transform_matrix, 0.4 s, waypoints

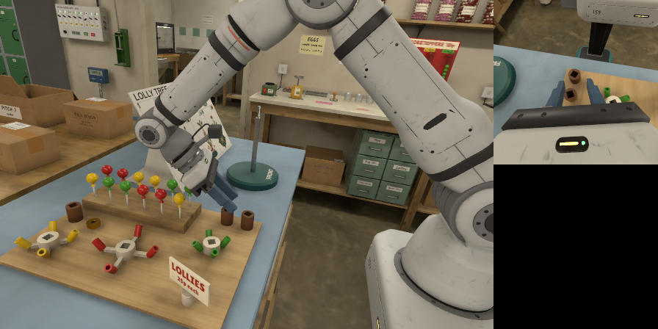R 485 -46 82, -67 -20 -71, -28 96 0, 42. Base. Camera 322 466 421, 23 -88 -42, -95 -29 8
matrix: -0.682 -0.284 -0.674 0.485 -0.199 0.959 -0.202 -0.046 0.704 -0.004 -0.711 0.082; gripper: 0.042
base: 0.000 0.000 0.000

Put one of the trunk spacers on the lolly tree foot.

matrix: -0.681 -0.284 -0.675 0.446 -0.199 0.959 -0.202 -0.061 0.704 -0.004 -0.710 0.035
